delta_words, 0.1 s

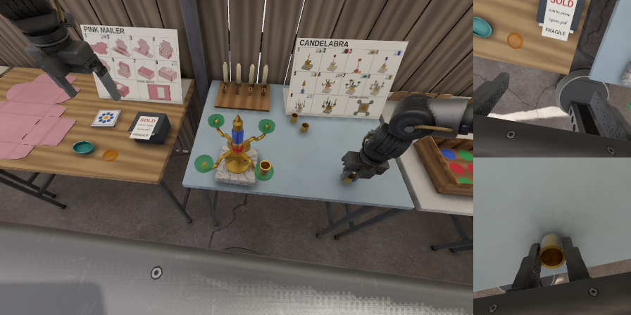R 391 596 304, 0 100 0, 99 0 -14, 29. L -366 319 402, 0 100 0, 99 0 -12, 110. Base. Camera 634, 0 84 54, 100 0 0

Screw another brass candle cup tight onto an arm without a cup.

R left 41 up 30 away 22 ccw 22 close 29 L left 1 down 1 tipaway 0
